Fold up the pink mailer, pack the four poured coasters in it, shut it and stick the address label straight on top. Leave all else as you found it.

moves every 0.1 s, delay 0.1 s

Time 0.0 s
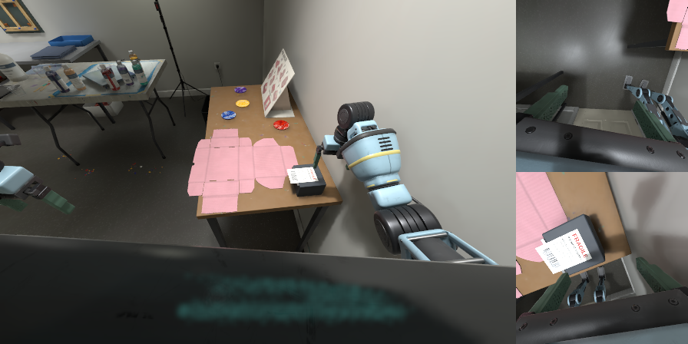C550 R569627362500600501600500494110e581597290 L374597302500600500600500495110e355533228

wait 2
B500502498
B499505496
B499508494
B499510493
B498513491
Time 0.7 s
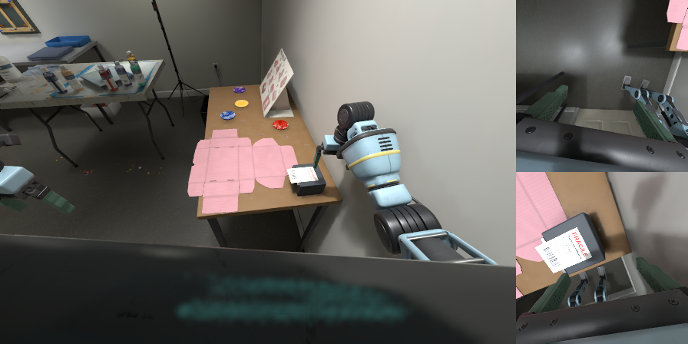C550 R569627362500600501600500494110e581597290 L374597302499600500600501495110e356533228

B498515490
B498517488
B497519486
B497521484
B497523483
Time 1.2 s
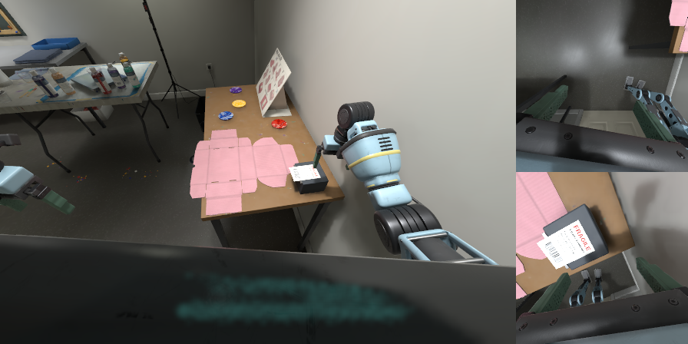C550 R569627362500600501600500494110e581597290 L374597302499600500600501495110e356533227

B497526482
B496528480
B496529479
B496531477
B496532476
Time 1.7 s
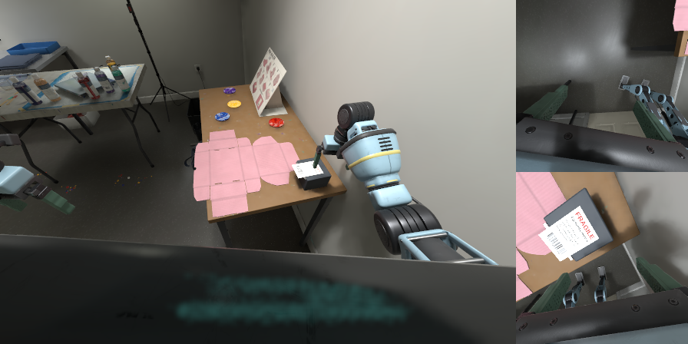C550 R569627362500600501600500494110e581597290 L374597302499600500600501495110e355534228

B496534475
B496535475
B496536474
B496537473
B495538472
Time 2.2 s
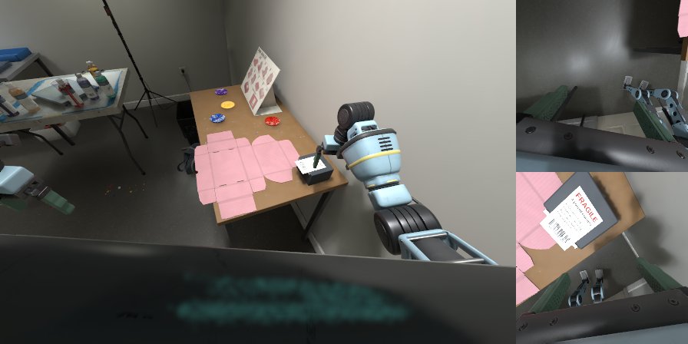C550 R569627362500600501600500494110e582597291 L374597302499600500600501495110e357533227

B495539472
B495540471
B496540471
B496540471
B495540471
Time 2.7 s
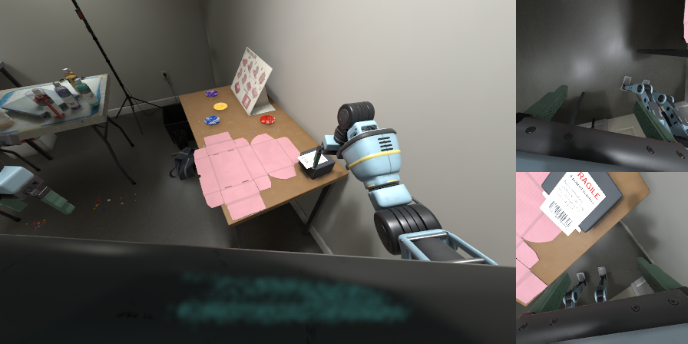C550 R569627362500600501600500494110e581597290 L374597302499600500600501495110e355533228

B495540471
B495540471
B495539472
B495539472
B496538472
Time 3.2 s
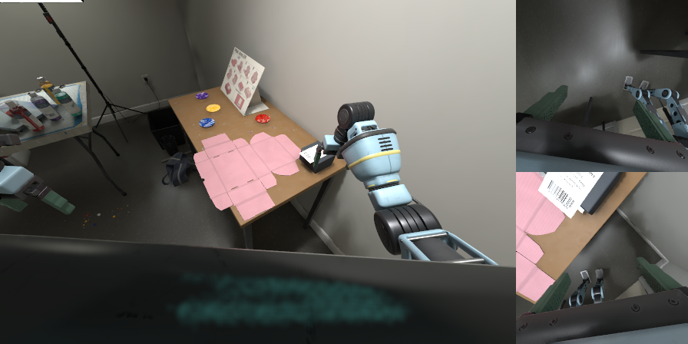C550 R569627362500600501600500494110e582597291 L374597302500600500600501495110e357533227

B496537472
B496536473
B495536474
B496535475
B496533476
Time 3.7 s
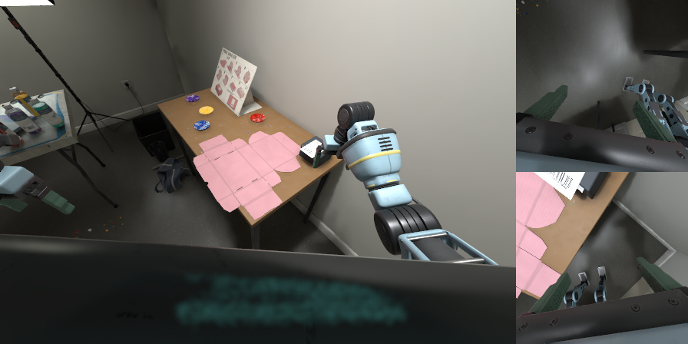C550 R569627362500600501600500494110e582597291 L374597302499600500600501495110e357533227

B496531478
B496529479
B497527480
B497526481
B497524482
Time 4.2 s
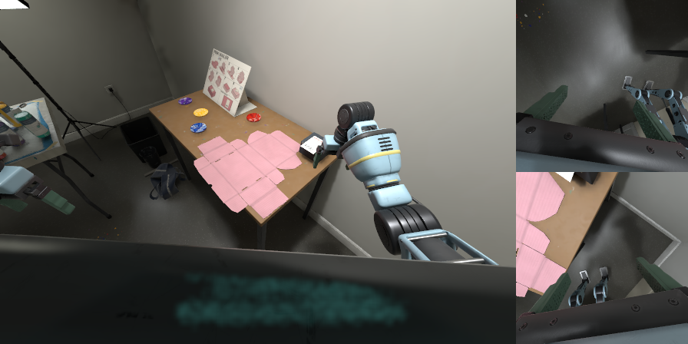C550 R569627362500600501600500494110e582597291 L374597302500600500600500495110e357534227

B497522484
B497520486
B497518487
B498515489
B498513491
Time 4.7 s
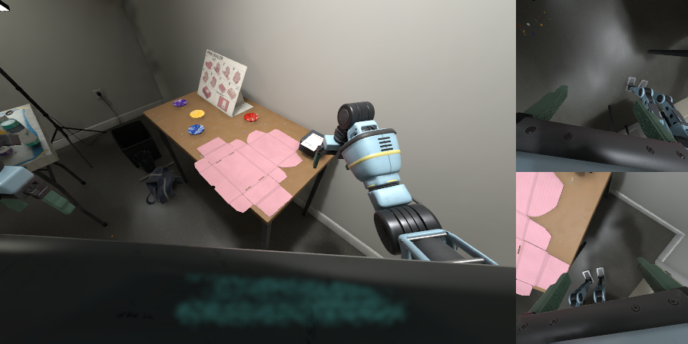C550 R569627362500600501600500494110e581597290 L374597302500600500600500495110e355533228

B499510492
B499508494
B499506496
hold
B500501499
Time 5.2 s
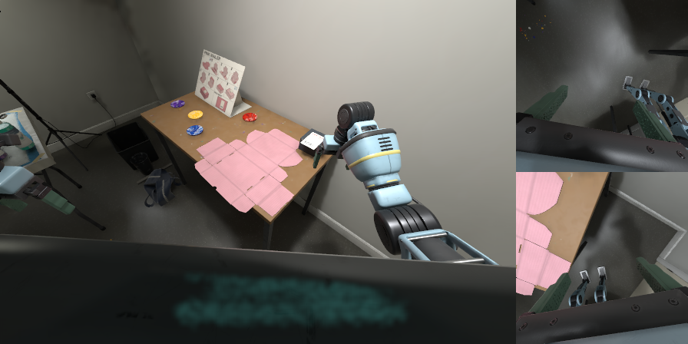C550 R569627362500600501600500494110e581597290 L374597302500600500600500495110e355533228

B500502498
B501504497
B502507495
B502509494
B502512492
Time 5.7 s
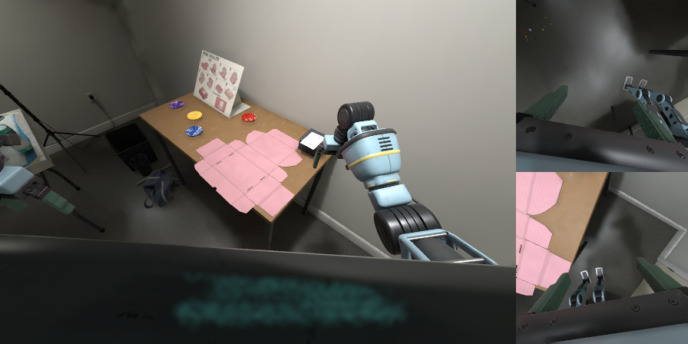C550 R569627362500600501600500494110e581597290 L374597302499600500600501495110e355533228

B503514490
B504516488
B504518487
B504521485
B505523484
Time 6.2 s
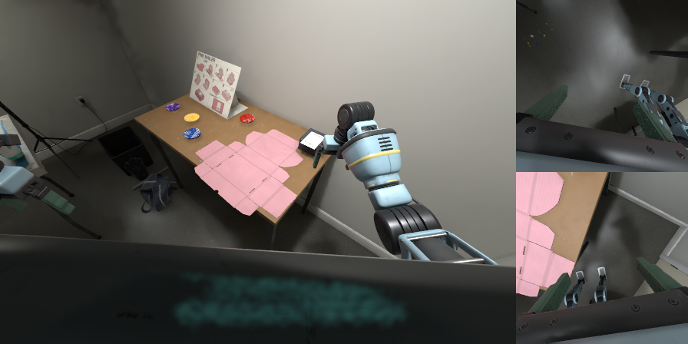C550 R569627362500600501600500494110e580597290 L374597302499600500600501495110e355533228

B506524483
B506526481
B506528479
B507530478
B507531478
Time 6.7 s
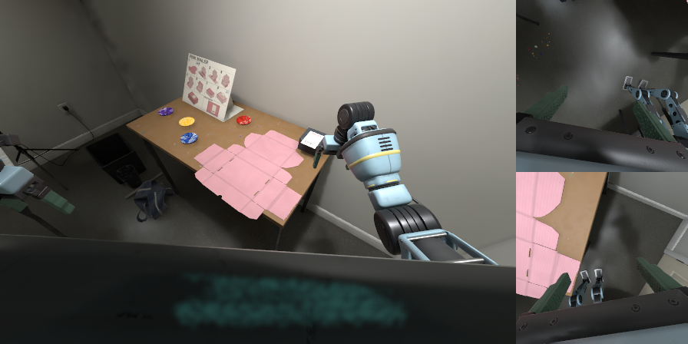C550 R569627362500600501600500494110e581597290 L374597302499600500600501495110e355533228

B507533477
B508534475
B508535474
B508536474
B509538473
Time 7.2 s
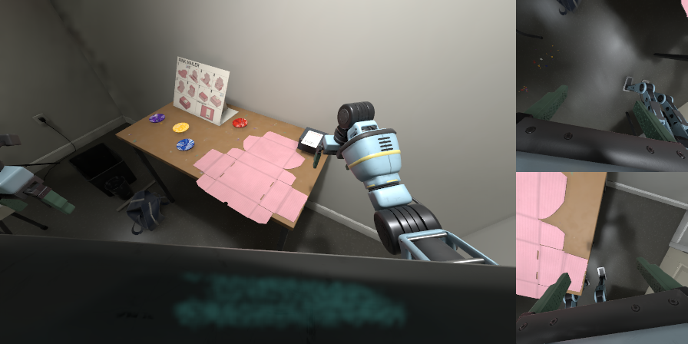C550 R569627362500600501600500494110e582597290 L374597302499600500600501495110e357533226

B509538472
B509539472
B509539472
B509539472
B509539472
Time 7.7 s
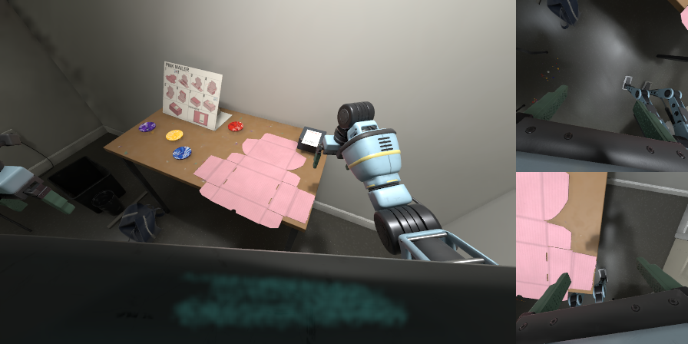C550 R569627362500600501600500494110e582597290 L374597302500600500600500495110e357533226

B510540471
B510540471
B509540471
B509539472
B509538472
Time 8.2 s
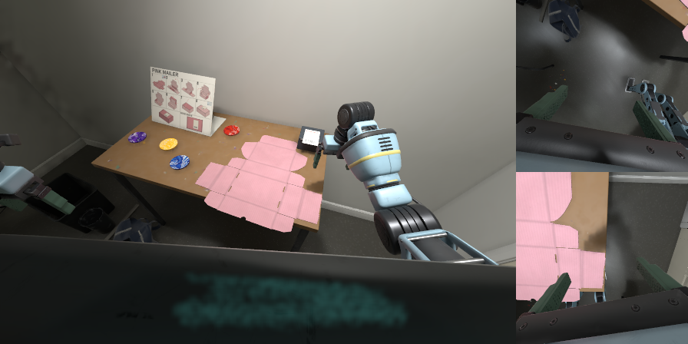C550 R569627362500600501600500494110e582597290 L374597302500600500600500495110e357533226

B508537473
B508537474
B508536474
B508535475
B508533476
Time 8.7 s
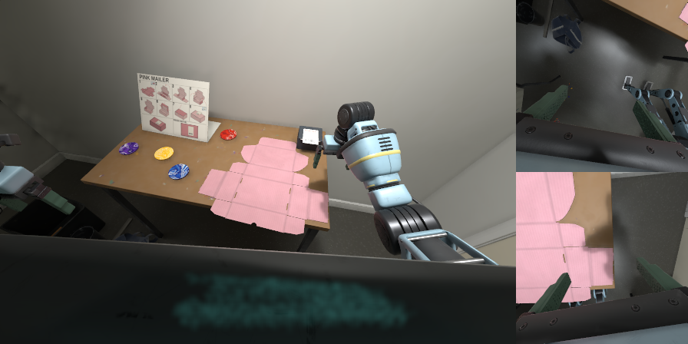C550 R569627362500600501600500494110e582597290 L374597302500600500600500495110e357533226

B508532477
B507531478
B507529479
B506527480
B506526481
